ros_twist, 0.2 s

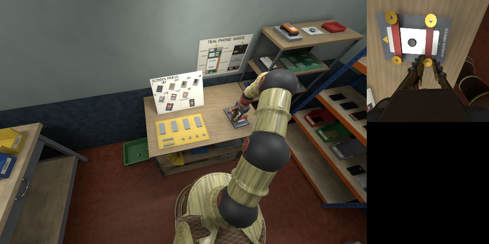R 603 -300 64, 0 0 -100, -95 -31 0, 24. Base. Camera 49 181 966, 53 -6 -84, -11 -99 0

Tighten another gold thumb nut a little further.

twist: {linear: {x: -0.001, y: -0.001, z: -0.001}, angular: {x: 0.00, y: 0.00, z: -1.05}}
gripper: {position: 0.015}
cmd_vel: {linear: {x: 0.000, y: 0.000}, angular: {z: 0.00}}
